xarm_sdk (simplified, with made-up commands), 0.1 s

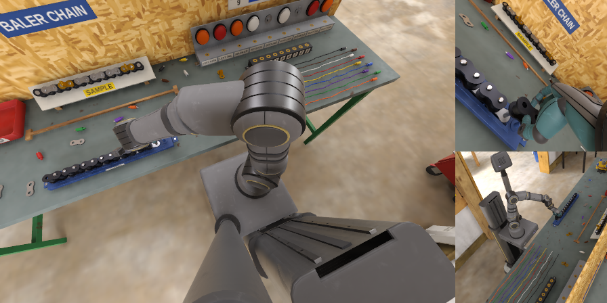R 334 292 75, 1 0 -100, 100 0 1, 10, tips 15 23 90, 15 53 92, 5 38 53. Base. Camera -9 138 578, 34 -14 -93, -37 -93 0
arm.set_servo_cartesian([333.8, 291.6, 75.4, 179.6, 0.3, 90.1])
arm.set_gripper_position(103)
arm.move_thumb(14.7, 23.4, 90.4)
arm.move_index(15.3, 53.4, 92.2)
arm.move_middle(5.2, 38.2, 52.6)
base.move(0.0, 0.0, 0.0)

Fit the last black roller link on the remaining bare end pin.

arm.set_servo_cartesian([333.0, 291.0, 69.4, 177.6, 1.0, 89.2])
arm.set_gripper_position(0)
arm.move_thumb(15.0, 28.8, 88.0)
arm.move_index(16.2, 44.9, 88.4)
arm.move_middle(5.2, 37.7, 53.0)
base.move(-0.1, 0.1, 0.0)
